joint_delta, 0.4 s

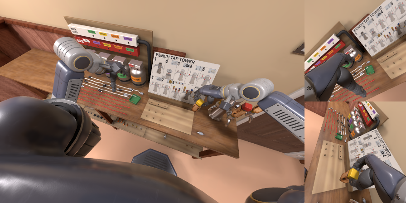R joints 56 82 -92 105 89 -53 -13, 464 -125 1035, 1 0 -100, 52 85 1, 27, tips 15 25 125, 24 66 126, 6 67 125, -10 41 57, -22 41 52. L joints 74 58 -49 130 60 -108 27, 382 295 1131, 0 0 -100, -100 0 0, 96, tips 15 12 123, 21 -106 124, 4 -106 125, -13 -107 122, -28 -104 102. Torso joints 659. Base. Camera 98 23 1506, 50 18 -85, 33 -94 0

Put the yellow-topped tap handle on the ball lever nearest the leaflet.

R598604623487594409564485t502522494i498488497m500491497r499501498l500501499 L500499499500498501500500 B500500500
